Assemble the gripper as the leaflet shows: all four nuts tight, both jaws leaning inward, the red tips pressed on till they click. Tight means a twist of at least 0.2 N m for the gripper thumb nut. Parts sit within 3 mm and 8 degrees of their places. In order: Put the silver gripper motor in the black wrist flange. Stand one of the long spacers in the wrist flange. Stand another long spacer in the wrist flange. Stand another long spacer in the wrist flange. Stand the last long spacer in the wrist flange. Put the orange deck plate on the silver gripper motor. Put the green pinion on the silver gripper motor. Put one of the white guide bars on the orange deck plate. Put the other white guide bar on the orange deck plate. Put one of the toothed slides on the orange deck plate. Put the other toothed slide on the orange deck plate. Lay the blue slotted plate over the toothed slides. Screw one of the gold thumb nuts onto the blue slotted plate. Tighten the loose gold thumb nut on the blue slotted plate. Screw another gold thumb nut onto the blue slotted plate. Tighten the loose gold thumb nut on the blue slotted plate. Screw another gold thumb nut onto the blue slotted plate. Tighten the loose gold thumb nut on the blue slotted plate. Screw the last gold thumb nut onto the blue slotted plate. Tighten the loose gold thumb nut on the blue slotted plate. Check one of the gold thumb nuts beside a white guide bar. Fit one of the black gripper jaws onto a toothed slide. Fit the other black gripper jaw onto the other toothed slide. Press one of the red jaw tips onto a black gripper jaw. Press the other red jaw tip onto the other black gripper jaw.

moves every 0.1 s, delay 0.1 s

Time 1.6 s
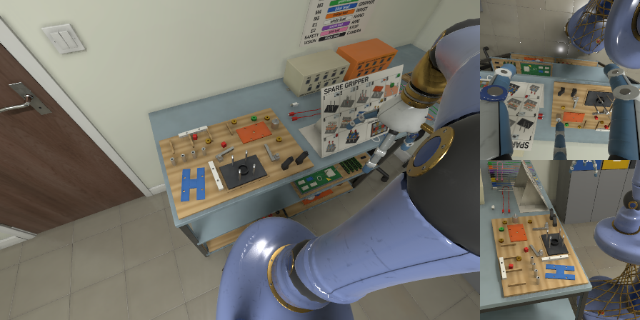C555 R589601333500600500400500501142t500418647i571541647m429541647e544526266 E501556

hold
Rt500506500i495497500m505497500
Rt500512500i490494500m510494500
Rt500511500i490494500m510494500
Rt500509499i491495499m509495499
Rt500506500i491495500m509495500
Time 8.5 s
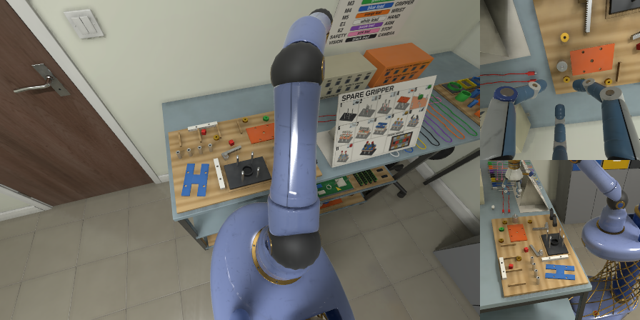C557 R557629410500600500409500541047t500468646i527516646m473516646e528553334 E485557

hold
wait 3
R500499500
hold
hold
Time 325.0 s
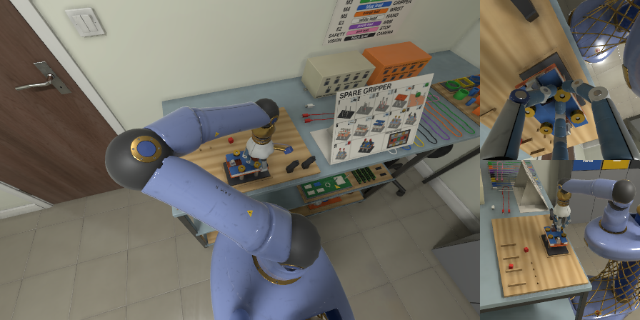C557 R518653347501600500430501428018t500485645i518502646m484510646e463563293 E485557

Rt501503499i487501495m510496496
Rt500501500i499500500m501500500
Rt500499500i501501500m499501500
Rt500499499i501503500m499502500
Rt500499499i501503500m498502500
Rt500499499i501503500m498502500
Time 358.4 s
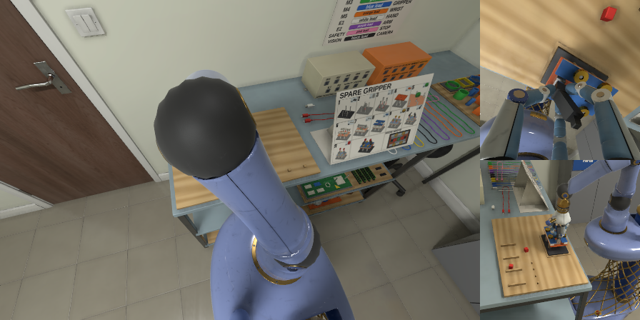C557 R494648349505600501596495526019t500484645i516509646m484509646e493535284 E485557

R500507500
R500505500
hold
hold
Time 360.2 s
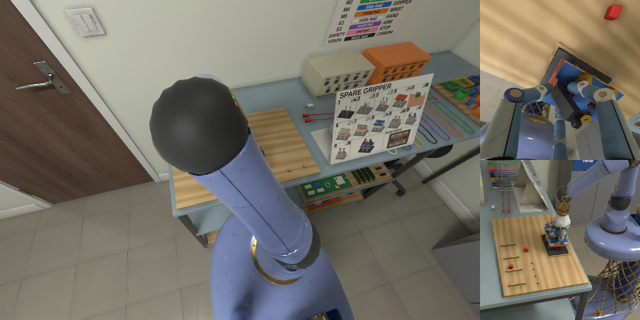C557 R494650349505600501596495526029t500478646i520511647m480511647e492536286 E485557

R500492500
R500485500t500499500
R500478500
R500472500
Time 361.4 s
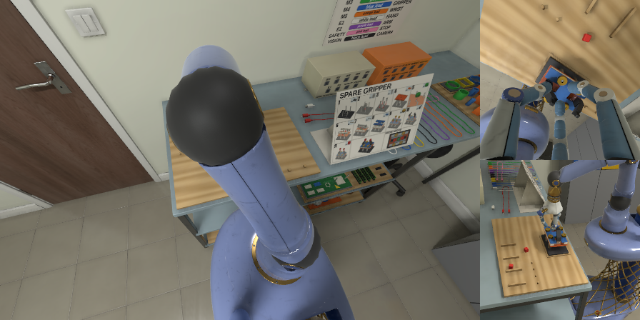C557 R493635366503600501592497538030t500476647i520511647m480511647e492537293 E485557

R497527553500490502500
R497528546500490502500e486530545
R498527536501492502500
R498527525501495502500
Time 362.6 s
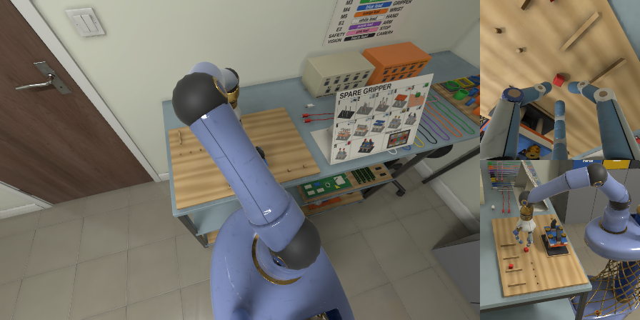C557 R491661390501600500585500553030t500476647i520511647m480511647e484557320 E485557

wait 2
R500505499501499500500t500499500i502501500m498501500
R500511499
R500516499t500499500i501501500
R500518500
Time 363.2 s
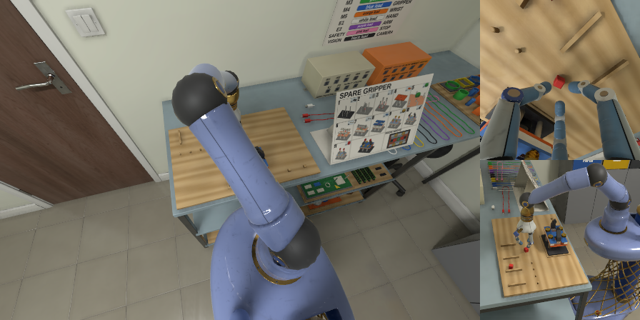C557 R491664390501600501584499553033t500476647i522512647m479512647e484559321 E485557

R500517500500500501500
R500514500
R501510500
R500506500
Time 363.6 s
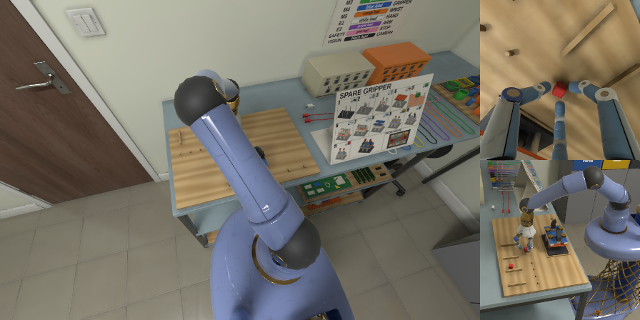C557 R491671390500600500585500553034t500475647i522512647m478512647e483562324 E485557

hold
hold
hold
Rt500505500i496498500m505497500
hold
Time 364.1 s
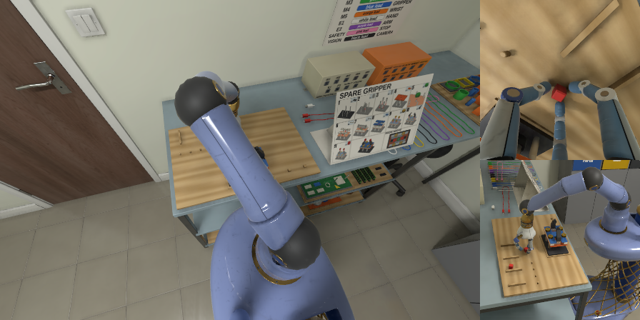C557 R491672390500600500584500553032t500476647i521512647m479512647e483562324 E485557

Rt500505500i496497500m505497500
Rt500505500i496497500m505497500
Rt500505500i496497500m505497500
Rt500505500i495498500m505497500
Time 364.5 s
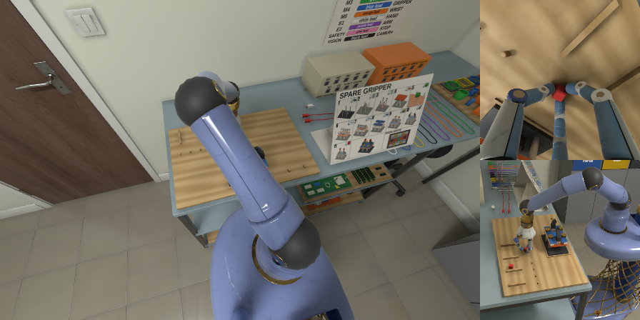C557 R491672390500600500584500553020t500483647i516509647m485509647e483562324 E485557

Rt500503499i496498498m504498498
Rt500508496i489494494m511494494
Rt500513492i482490489m518490488
Rt500514492i481489488m519489488
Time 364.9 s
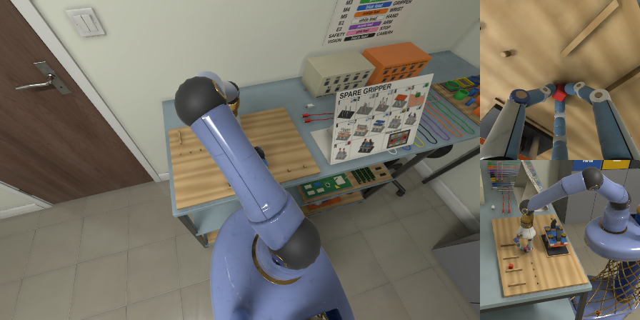C557 R491672390500600500585500553016t500485646i515508646m486508647e483562324 E485557

R500498500i481490489
R500495500
R500488499
R500480499e499493492
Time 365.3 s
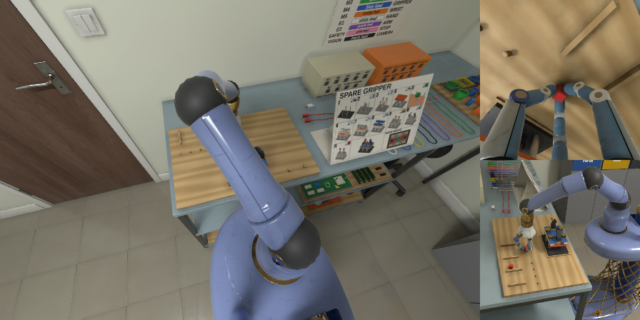C557 R491669390500600501585500553015t500485645i515508646m486507646e484560323 E485557

R501474498
R504469495500501500500
R509466489500503500500
R515465481499506499500
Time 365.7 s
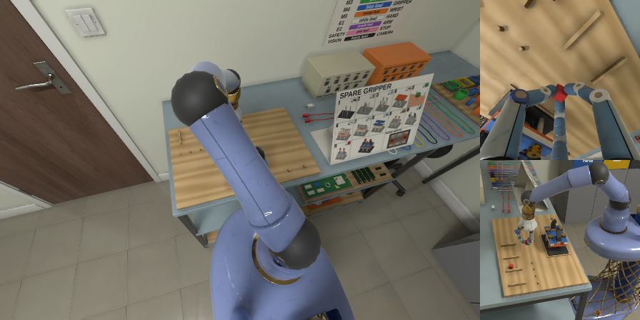C557 R493656388499600501586500552015t500485645i515508646m486507646e486553316 E485557

R521465471499508500500
R527466462500510500500
R531466457500512500500
R532467455499512499500e528469457
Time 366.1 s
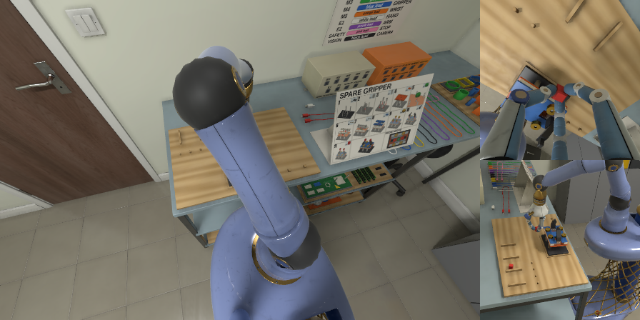C557 R504641373499600502592500539015t500485645i515508646m486507646e495538300 E485557

R530473459498511499500t500512494i481491489m519491488e530475460
R525480465498510500500e531481467
R518490476499507499500
R511498485499504499500
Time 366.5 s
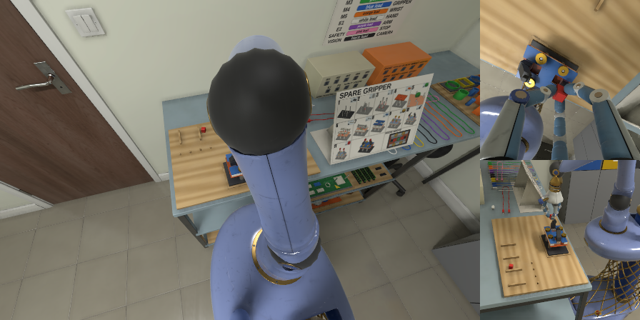C557 R515632358499600502597500526015t500485646i515508646m487507646e508529286 E485557

R506501492
R503501497499501499500
hold
R500500499
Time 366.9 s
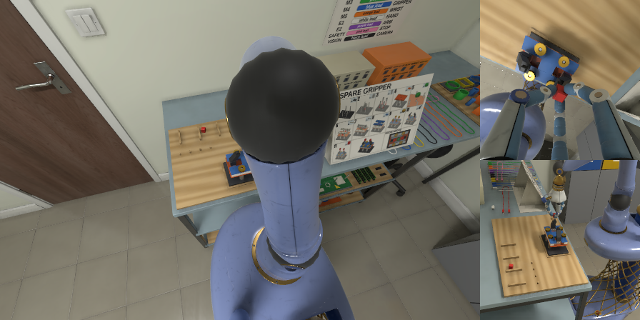C557 R517632356500600501597500524015t500485646i515508646m487507646e510529284 E485557

hold
hold
hold
R499501500497501498500i480492489
R497503500495501496500
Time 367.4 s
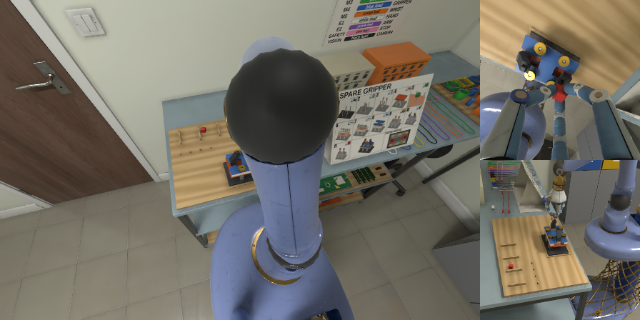C557 R516632355500600501597499523015t500486645i515508646m487507646e508529285 E485557

R497505501496501497500
R499506501498501499500
R500506500
R499506500
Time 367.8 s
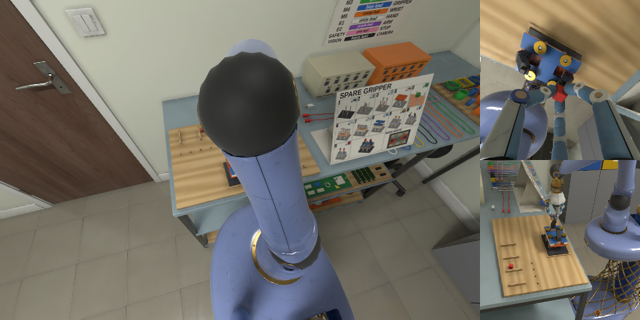C557 R516635355504600495597497522015t500486645i515508646m486507646e503532288 E485557

R500505500
R501504500
hold
hold
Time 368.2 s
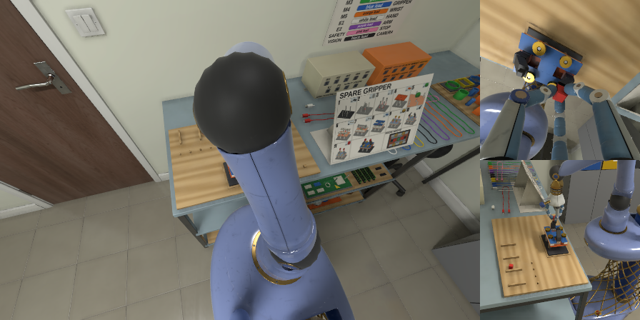C557 R516636355504600496598497522015t500486645i515508646m486507646e502532289 E485557

hold
R500503500t500513493i478491487m522491487
R500506500
R500507500
R500508500m522490486
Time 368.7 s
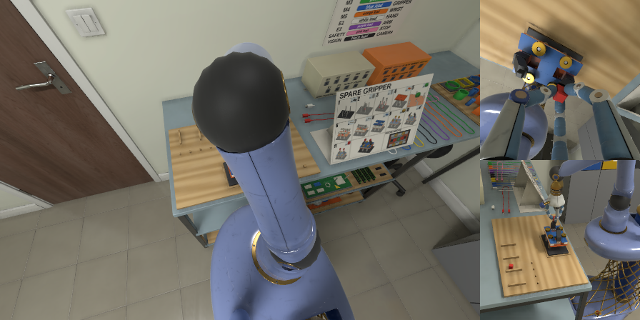C557 R516637356504600496597497522014t500486645i514508646m487508646e502532290 E485557

R501509500
R501510500
hold
Rt500514493i480489488m521488487
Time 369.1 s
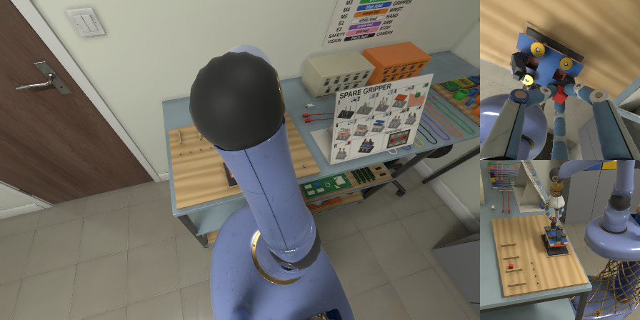C557 R516639356504600496598497522014t500486645i514508645m486507645e501533291 E485557

hold
hold
R501502500
R501499500
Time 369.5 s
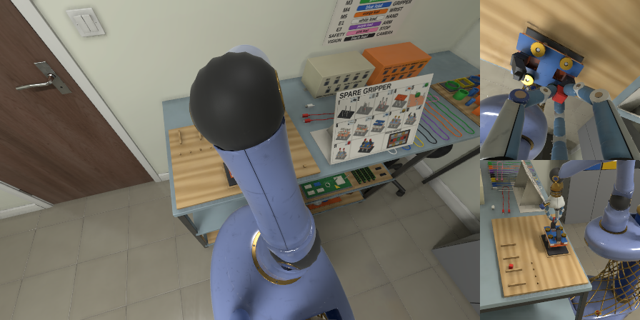C557 R516639356504600496598497522014t500486645i514507645m486507645e501533291 E485557

R500497500
R500496500
R500496500
hold
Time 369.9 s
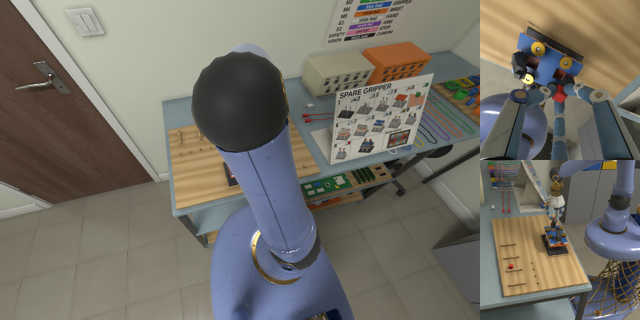C557 R516638355504600496597497522014t500486645i514507645m486507646e502532290 E485557

hold
R500499500
hold
hold
hold
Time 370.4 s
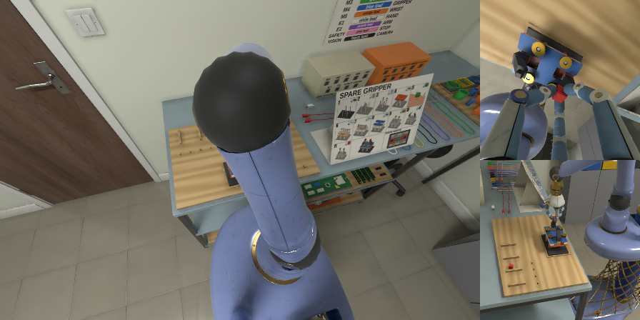C557 R516637355504600496598497522014t500486645i514507645m486507646e502532289 E485557

R500502499
R500503499
R500503500
hold
R500501500
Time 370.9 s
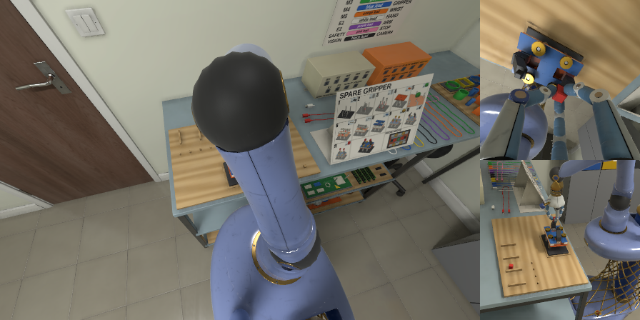C557 R516638355504600496598497522014t500486645i514507645m486507646e502532290 E485557

hold
hold
Rt500511495i485492492m516492491
Rt500504499i495497498m506497498
Rt500499500i501500500m499500500
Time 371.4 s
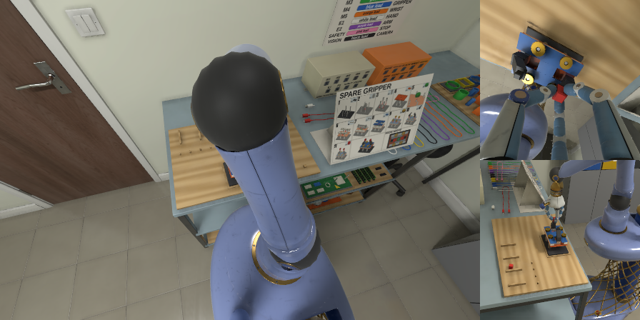C557 R516638355504600496598497522016t500485646i515508645m486507646e502532290 E485557

Ri501501500m499501500
Rt500499499i501501499m499501499
Rt500498499m499501499
Rt500498500i501501500
Rt500499500
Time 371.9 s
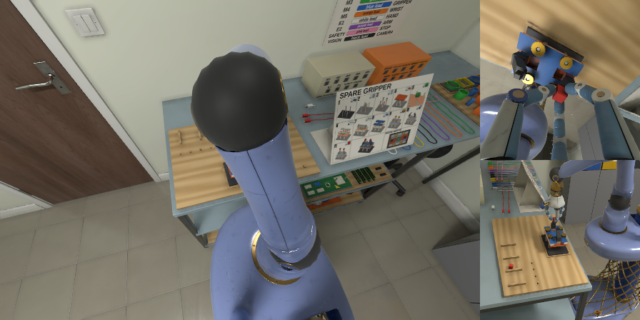C557 R516638355504600496598497522021t500482645i517509645m483509645e502533290 E485557

hold
R500497500i499500500
R500494500t500498501i500500501m499501501
R500488500t500497501i501501501
R500483500m499501501
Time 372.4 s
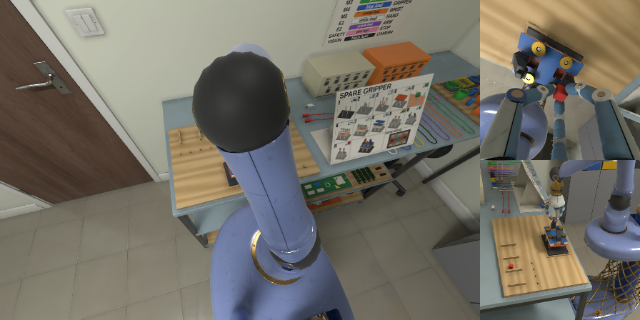C557 R516637355504600496598497522022t500481646i517509646m482509646e503532289 E485557

R500481500m499501500
R500482500i501501500
R500487500
R500493500
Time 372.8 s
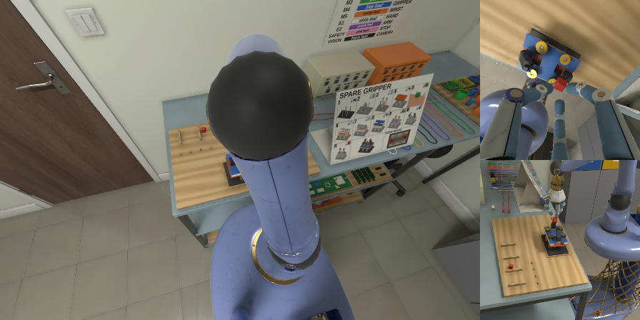C557 R516629355504600496597497522025t500479646i518510646m482510646e507530285 E485557

R500496500
hold
hold
hold
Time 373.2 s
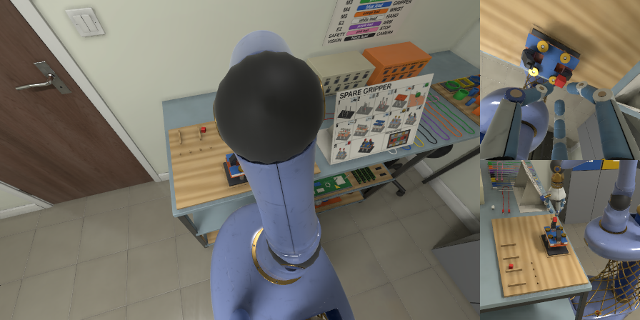C557 R516627355504600496598497522026t500479646i518511646m481510646e508529285 E485557

R497500503500498500500t500496500i503502500m497502500
R493500507500495500500
R486502512500491500500
R479505518500487500500
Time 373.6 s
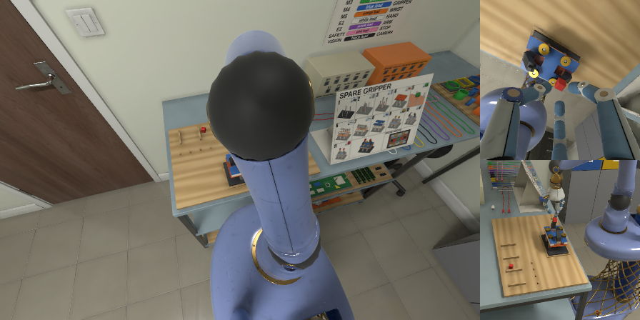C557 R512628358504600496595497530032t500476646i521512646m479512646e505531287 E485557

R471510526501482501500
R465515531501478501500
R462520534501476501500
R460524536501475502500
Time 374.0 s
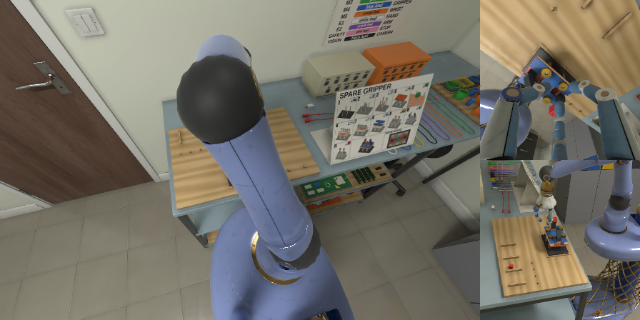C557 R498634371505600497582497558033t500475646i521513646m478512646e493539298 E485557

R459526537501474502500
R458526538501473502500e479530531
R458526537501474503500
R458527537501474503500
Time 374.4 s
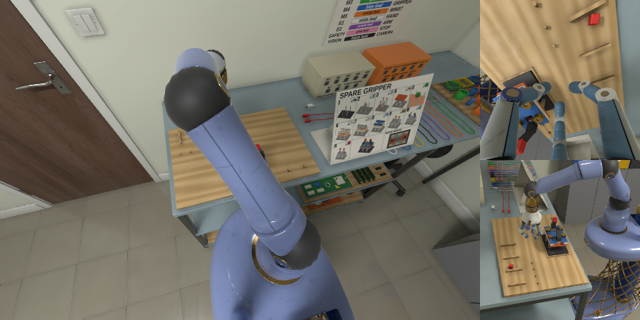C557 R480646387504600498553500585033t500475646i521513646m478512646e484552313 E485557

R460527536502474503500
R463525533502476503500
R469522528501480502500
R475519523501485502500
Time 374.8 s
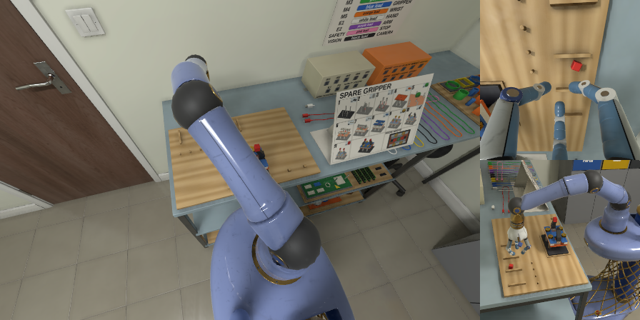C557 R464657401502600498521501598033t500475646i521513646m478512646e481568327 E485557

R484512515501490502500
R491506509501494501500
R495502505501497501500
R497501502
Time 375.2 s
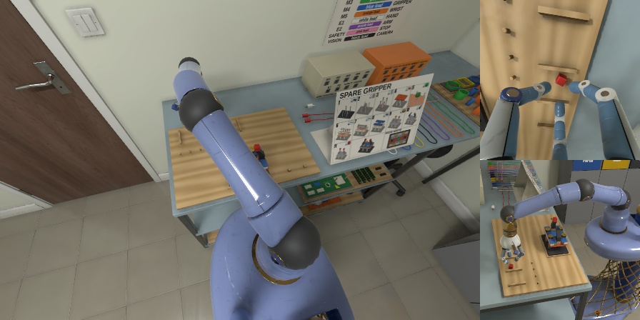C557 R459661406501600499510501599033t500475646i521513646m478512646e481575331 E485557

hold
hold
hold
R500503500i499499500m502500500
R500507500501499500500t500506498i492495497m508496497
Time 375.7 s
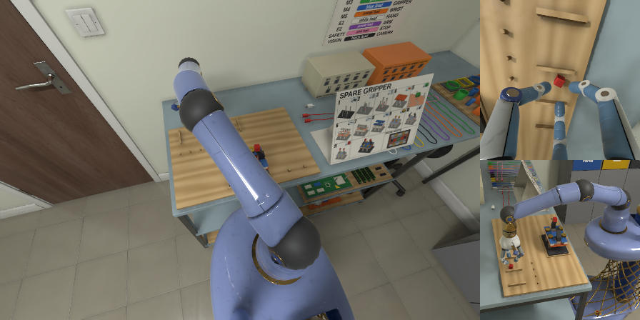C557 R458661406500600499510500599033t500475646i521513646m478512646e481575331 E485557

R500511500t500501500i498499500m502499500
R500512500t500507498i492495497m508495497
R500513501t500498502i503502502m497502502
R500512501
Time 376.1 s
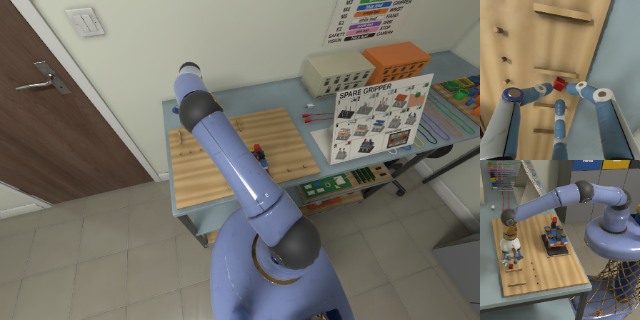C557 R458666406500600500509500600020t500480645i515509645m485509644e480577332 E485557

R500509500
R501506500t500499500
R500503500m499500500
hold
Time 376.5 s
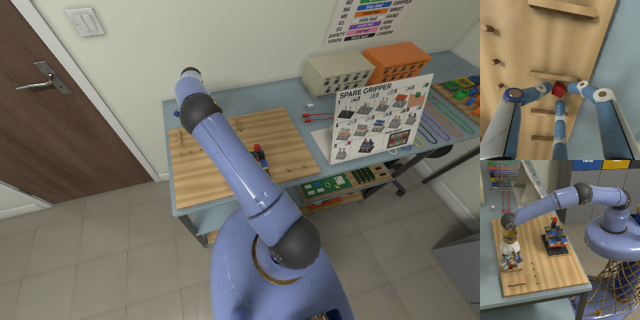C557 R458670406500600500509500600030t500477647i520512647m480512647e480579333 E485557

hold
hold
Rt500505500i495497500m504498500
hold
Rt500505500i495497500m505498500
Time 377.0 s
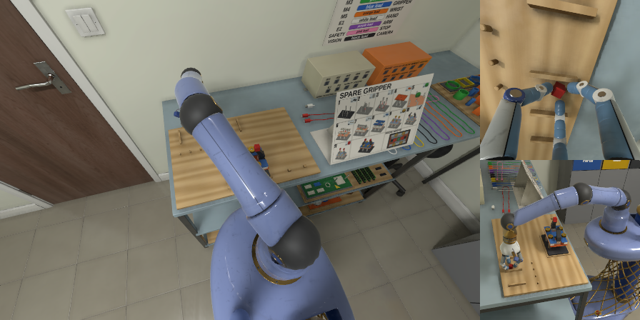C557 R458670406500600500509500600023t500481647i517510647m482510647e480578333 E485557

Rt500505500i495497500m505497500
Rt500505500i495497500m505497500
Rt500502499i496497498m504498498
Rt500504497i493496496m506496496
hold
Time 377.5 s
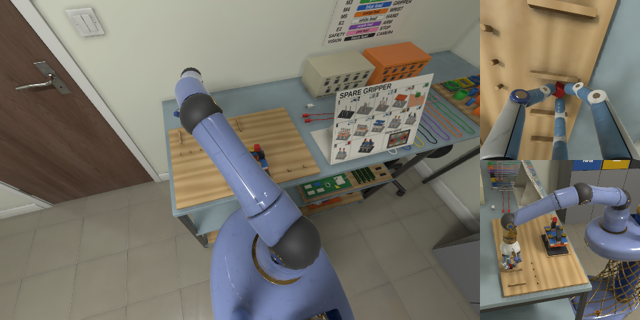C557 R458670406500600500509500600018t500483647i514508648m484509647e480578333 E485557

Ri494497497m506497497
hold
R500499500
R501497500
